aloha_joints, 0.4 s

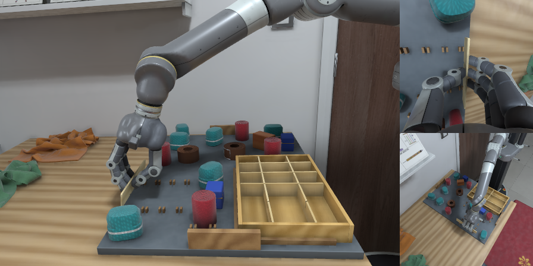R joints -21 74 5 43 -27 53 8, 842 308 86, 33 5 -94, 94 12 33, 0, tips 0 -12 175, 30 9 177, 0 10 177, -30 10 177. Torso joints 809. Camera 504 932 423, 23 -92 -31, -97 -22 -6
[-0.375, 1.283, 0.079, 0.751, -0.465, 0.921, 0.148, 0.00, 0.000, -0.012, 0.175, 0.030, 0.009, 0.177, 0.000, 0.010, 0.177, -0.030, 0.010, 0.177, 0.809]

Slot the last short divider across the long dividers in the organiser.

[-0.463, 1.047, 0.009, 1.074, -0.487, 0.899, 0.502, 0.00, 0.000, 0.016, 0.160, 0.030, -0.004, 0.171, 0.000, -0.003, 0.172, -0.030, -0.004, 0.171, 0.810]
